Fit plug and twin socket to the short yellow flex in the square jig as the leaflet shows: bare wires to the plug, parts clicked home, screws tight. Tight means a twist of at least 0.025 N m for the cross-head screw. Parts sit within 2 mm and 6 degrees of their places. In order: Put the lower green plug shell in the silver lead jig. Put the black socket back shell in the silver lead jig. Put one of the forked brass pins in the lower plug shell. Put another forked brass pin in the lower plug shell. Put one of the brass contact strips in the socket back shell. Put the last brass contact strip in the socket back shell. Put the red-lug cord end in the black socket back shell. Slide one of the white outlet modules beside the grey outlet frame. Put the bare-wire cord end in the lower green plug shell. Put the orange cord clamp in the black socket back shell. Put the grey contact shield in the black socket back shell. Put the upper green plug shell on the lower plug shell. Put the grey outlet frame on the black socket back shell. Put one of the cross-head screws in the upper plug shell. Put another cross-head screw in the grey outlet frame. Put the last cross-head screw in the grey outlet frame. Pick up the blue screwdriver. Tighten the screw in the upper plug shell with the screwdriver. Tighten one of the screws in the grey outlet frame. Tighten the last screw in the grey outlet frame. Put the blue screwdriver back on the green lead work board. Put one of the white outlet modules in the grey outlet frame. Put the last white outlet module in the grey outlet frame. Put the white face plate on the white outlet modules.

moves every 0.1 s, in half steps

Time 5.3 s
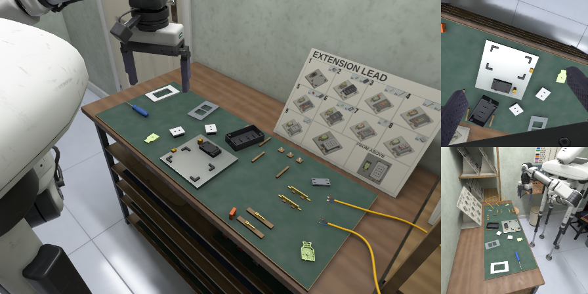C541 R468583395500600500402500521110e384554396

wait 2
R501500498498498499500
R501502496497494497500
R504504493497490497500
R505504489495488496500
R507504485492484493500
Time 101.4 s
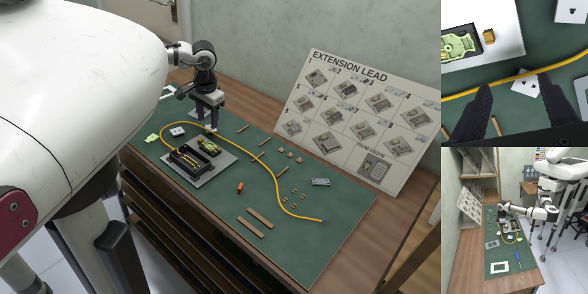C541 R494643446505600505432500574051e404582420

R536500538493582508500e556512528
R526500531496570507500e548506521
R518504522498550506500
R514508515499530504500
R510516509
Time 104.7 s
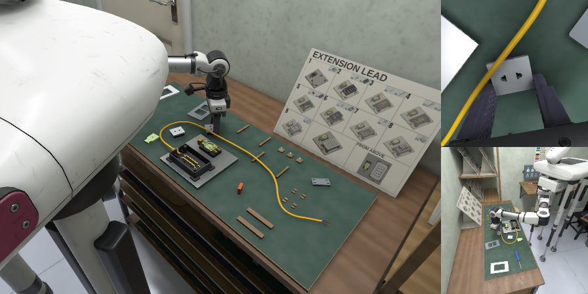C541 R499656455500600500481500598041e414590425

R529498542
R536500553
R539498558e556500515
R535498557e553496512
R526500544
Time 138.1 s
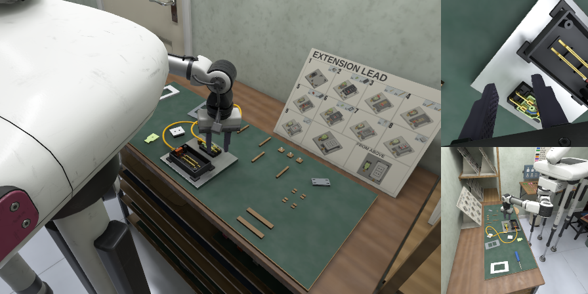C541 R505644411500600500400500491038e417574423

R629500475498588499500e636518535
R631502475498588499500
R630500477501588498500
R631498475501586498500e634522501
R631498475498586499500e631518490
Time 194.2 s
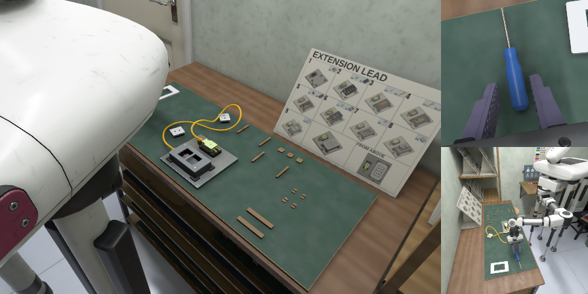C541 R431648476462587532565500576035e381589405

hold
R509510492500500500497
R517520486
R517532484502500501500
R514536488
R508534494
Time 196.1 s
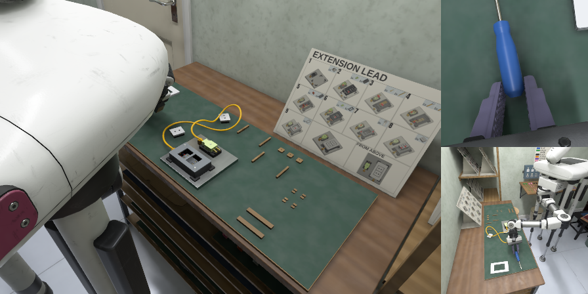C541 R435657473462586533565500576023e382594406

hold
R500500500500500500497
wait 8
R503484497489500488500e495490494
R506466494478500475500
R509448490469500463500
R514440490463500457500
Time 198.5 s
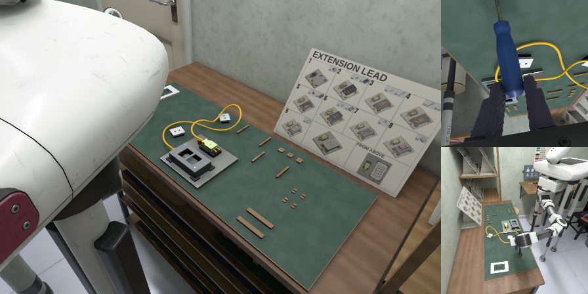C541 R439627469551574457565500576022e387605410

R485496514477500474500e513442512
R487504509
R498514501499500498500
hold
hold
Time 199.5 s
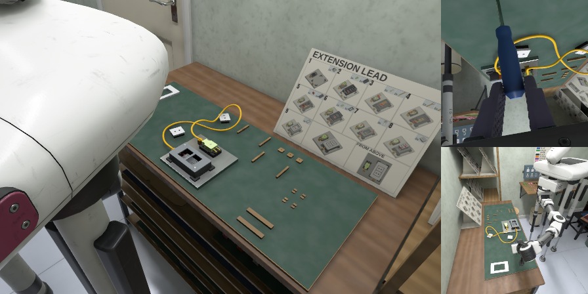C541 R434627474556568453564500576023e390596413

R486510510533500537500
R492512506544500553500e461438463
R495512503550500561500e461428457
R495512503552500562500e467430457
R495510503552500562500e481430465
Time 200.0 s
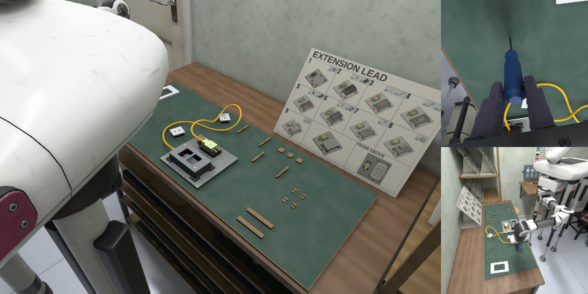C541 R432628475516598487565500576023e382582405

R495508503552500562500e493426469
R495506503552500562500e505428476
R495504503550500561500e513448491
R497502503544500553500e513476504
R499502504537500543500
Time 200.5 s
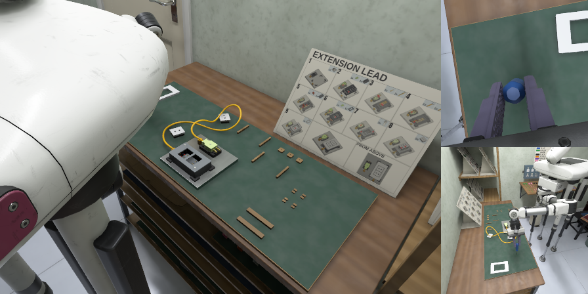C541 R432629475467590528565500576023e383568400

R499510504523500528500
R500518500
R502522499490500486500
R502522499471500466500
R502520499457500449500
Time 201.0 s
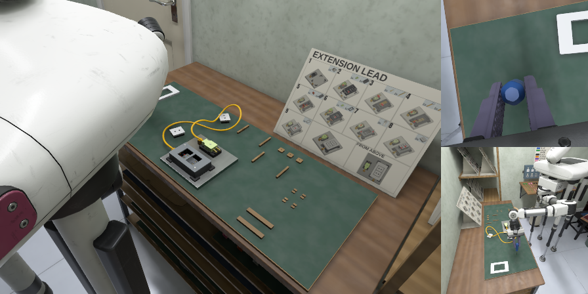C541 R432631475472593524565500576023e383570401

R503514497454500446500e479554500
R503510497462500453500e489534501
R503506497474500469500e497520503
R503504497486500483500
R502504499
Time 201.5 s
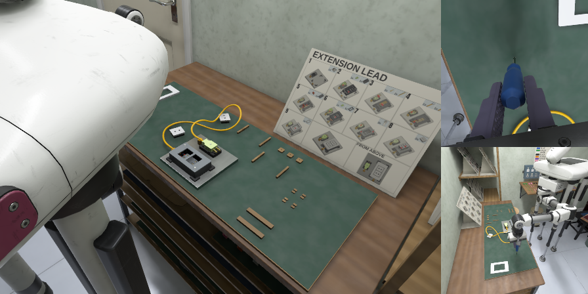C541 R433632475500600501565500576023e380577401

hold
hold
R502494501498500499490
R502484501
R502470501
R500462500
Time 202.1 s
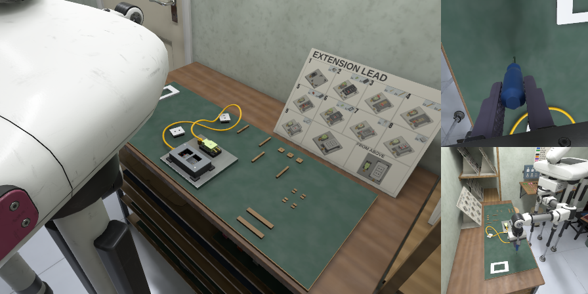C541 R433629475500600500565500576022e381577402

R500466500e505478497
R500476500
hold
hold
hold
hold
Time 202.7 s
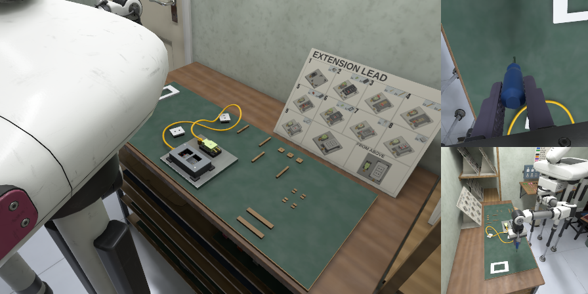C541 R433624475500600500565500576022e381574401

R500482500
R501462498
R506440494
R514434490500496500500e512464495
R519450487500482500500
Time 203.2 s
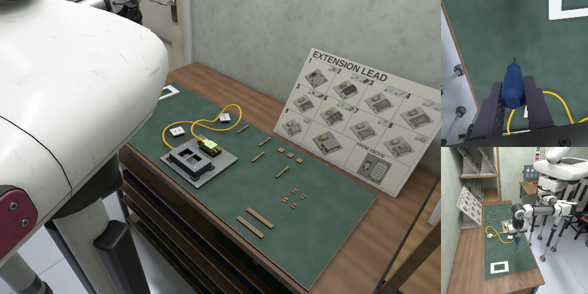C541 R434614474500600500564500577022e383569401

R522474482500462500500
R533492473502436501500e505474491
R547498462501414502500e508464488
R561498450501396502500e514456488
R569500444502386501500e519452487
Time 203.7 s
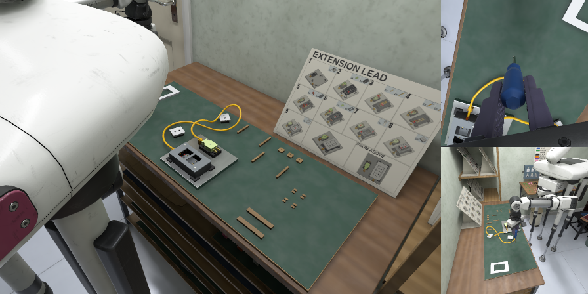C541 R444610465499600500508500600022e385560398

R570500442502386501500e523448486
R569500446500390500500e524454491
R566500447500394500500e521472500
R566502447502396501500e522480505
R566500447502396501500e520488508
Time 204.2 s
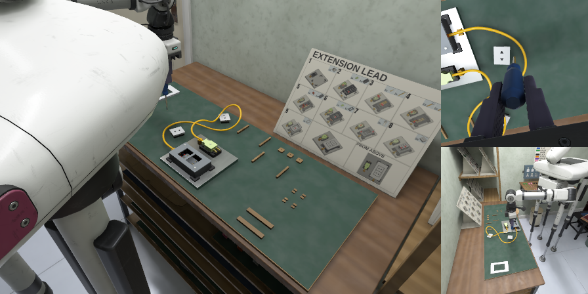C541 R462610451499600500422500563022e391550397

R566498447502394501500e521496515
R566500449500394500500e521504521
R566500449500396500500e525502522
R566500449502396501500e527498521
R566500447502394501500e529508528
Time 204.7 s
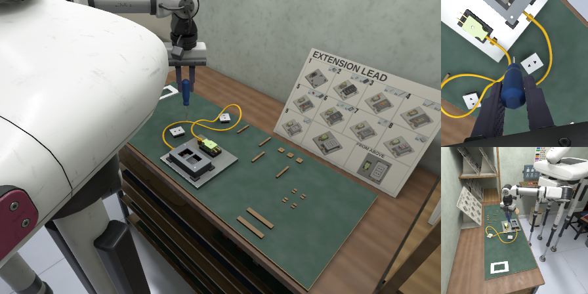C541 R479610437500600499403499475022e397550401

R568500448502392499500e529532542
R557502457502400499500e525548549
R543502469502414499500e520548544
R527504479500436500500e516544536
R519506485500458500500e512540529
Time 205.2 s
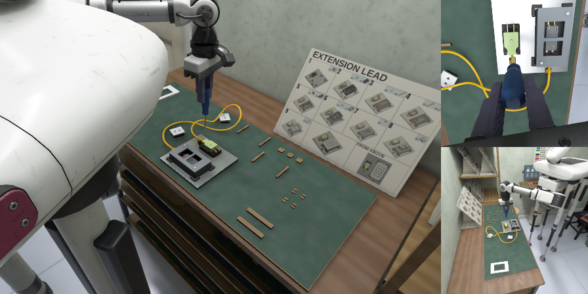C541 R492610427501600499450500413022e404559412

R517520486500478500500e510532522
R517540486
R514546490
R506538495
R501522498
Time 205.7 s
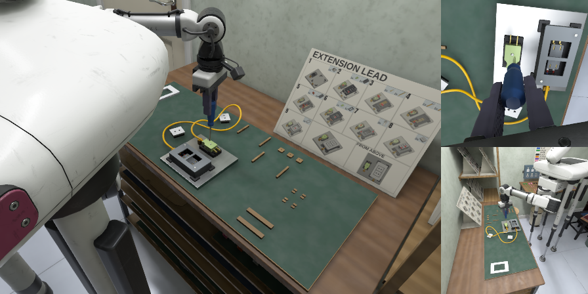C541 R496619424501600499459499409022e406565416

hold
hold
R501502502502490499500
R503504503502482499500
R501506502500480500500
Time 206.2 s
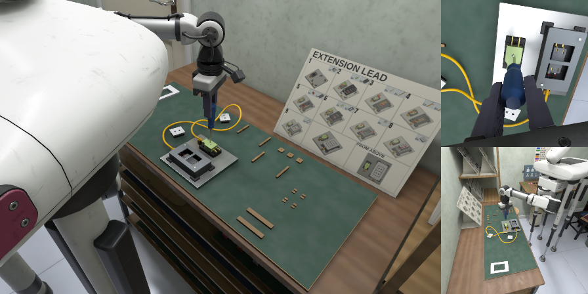C541 R496620425502600500465500406022e406565416

R501508502500484500500
R501508502
R502508501
hold
hold
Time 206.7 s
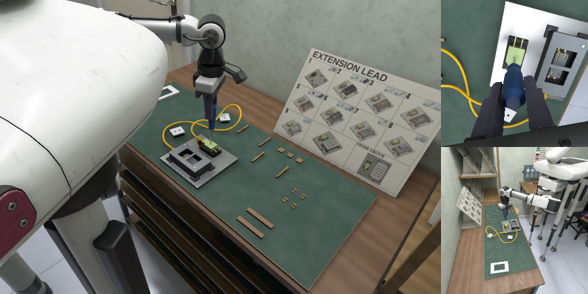C541 R496622425501600500472500404022e406565416

hold
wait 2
R500506500
R500508500500508500500
R500508500498548499500e500518506
R499508502498592501500e502536515
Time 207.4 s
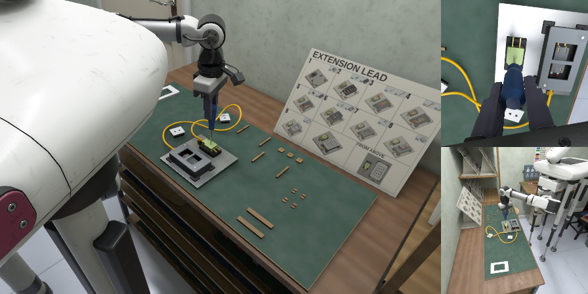C541 R496622425502600500452501412022e406566416

R501506502498618501500e505544518
R501506502498624501500
R501506502498624501500
R502506501498624501500e510540516
R502506501498624501500e506510506
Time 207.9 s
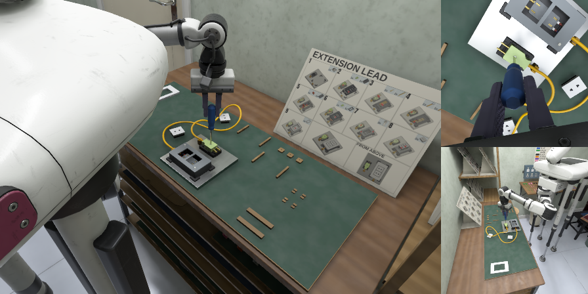C541 R497622425500600498400500502022e408578421

R502506501498624501500e503502503
R502506501498624499500e504498501
R502506501500624500500e504494499
R502506499500624500500e504500501
R502506499500626500500e502494499
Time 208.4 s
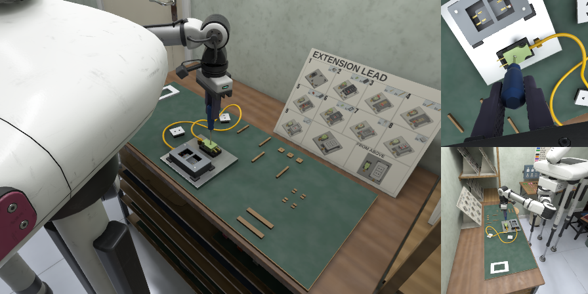C541 R497622425499600499455501589022e409577421

R500506500498626499500e502502501
R500506500498624499500e500502500
R500506500498624499500e498502499
R501506498500624500500e499510502
R499506498500624500500e494500498
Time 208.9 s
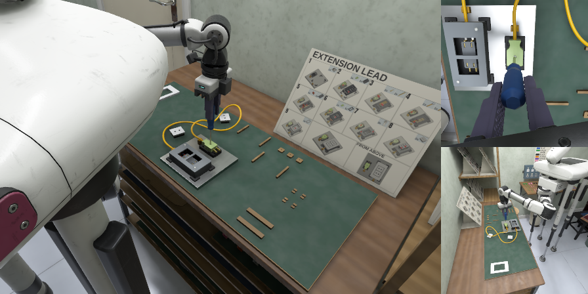C541 R497622424498600500559501581022e409577421

R498506499498624499500e494502498
R498506501498624499500e492504498
R498506501498626499500e492506498
R499506502498626499500e494512500
R499506502498624499500e490510499
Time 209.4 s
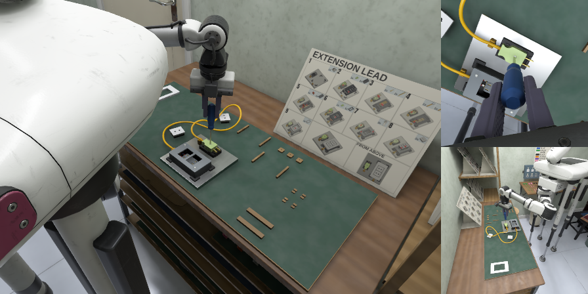C541 R497622424499600501599501484022e408577421

R499506502498624499500e492504498
R498506501498624499500
R499506502498624499500e498538508
R499504502498616499500e500540508
R499500502498576499500
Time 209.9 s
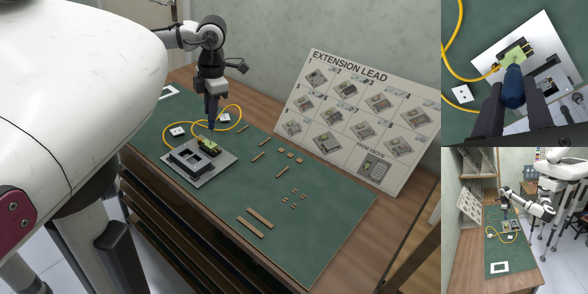C541 R496622424501600501536501407022e408583422

R500494500498524499500
R502494501501458498500e497480495
R501496498502408499500
R501498498502384501500e497456489
R501500498502378501500
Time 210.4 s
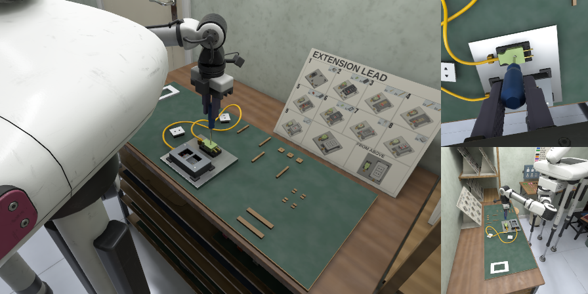C541 R497621424500600501582500443022e408578421

R502500499502378499500e500456487
R502500499502378499500
R502498501502378499500
R502500501502378499500
R502500501502378501500
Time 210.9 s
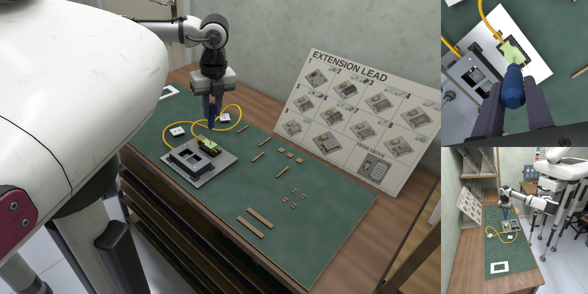C541 R497621424499600501589500546022e408569418

R502500501502376501500e507488498
R501500502502376501500
R501500502502378499500e502500501
R501498502502378499500
R501500502502378499500e501508504
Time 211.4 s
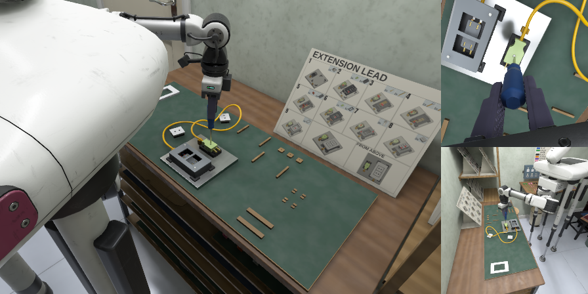C541 R497621425499600500499500600022e409566417

R499500502502378501500
R499500502502378501500e499510504
R498500501502376501500
R499500502502376499500e494504498
R498500501502378499500e493498496
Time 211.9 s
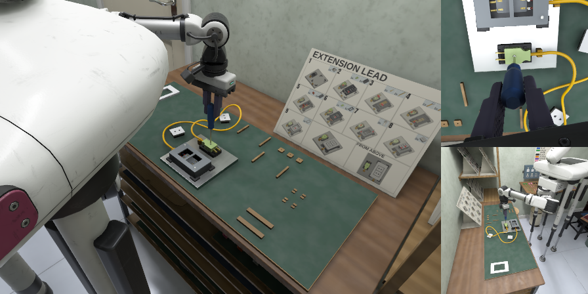C541 R497621425500600499411500545022e408566417

R498500499502378499500e494508500
R498500499502378501500e494500498
R498500499502378501500e495496496
R496500499502376501500e494504498
R496500499502376499500e495500496
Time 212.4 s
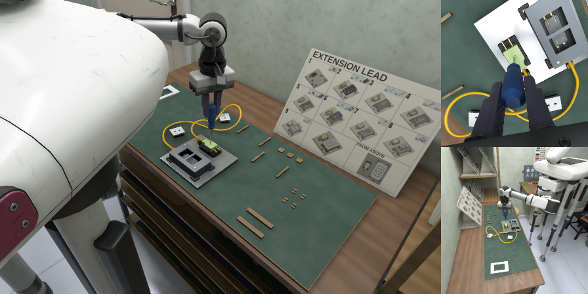C541 R497621425501600499419500441022e407567417

R498500499502378499500
R499500498502386501500
R499500498502426501500
R500500500501470498500
hold
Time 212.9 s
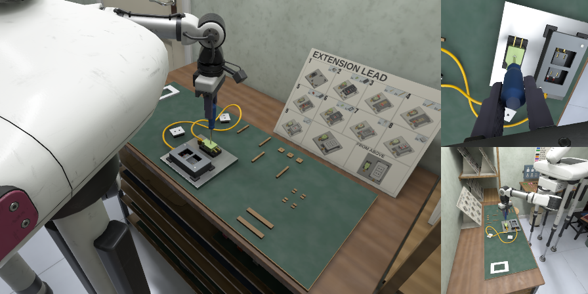C541 R496621425502600500472500404022e406562414

R500498500500500500500
R500500500
R500506500
R500510500500508500500
R500508500499548502500e501518509
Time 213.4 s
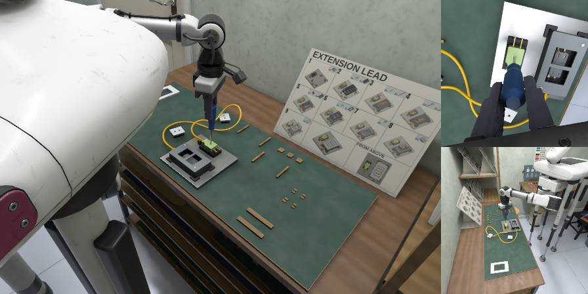C541 R496622425502600500467500406022e406562414

R501506502498592501500e503536518
R501506502498618501500
R501506502498624501500e506548521
R502506501498624501500
R504506501498624501500e509542517
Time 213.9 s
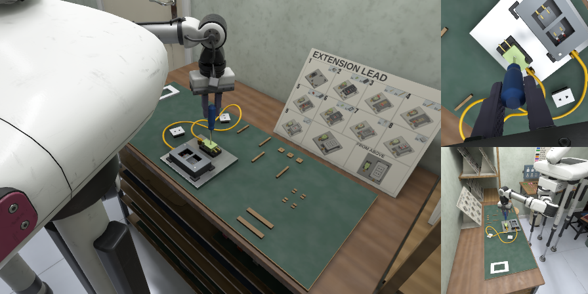C541 R497622425500600499402500480022e407573419

R504506501500624500500
R502506501498624499500e507528511
R502506501498624499500e503506503
R502506501498626499500e501506502
R502506499500626500500e502492499
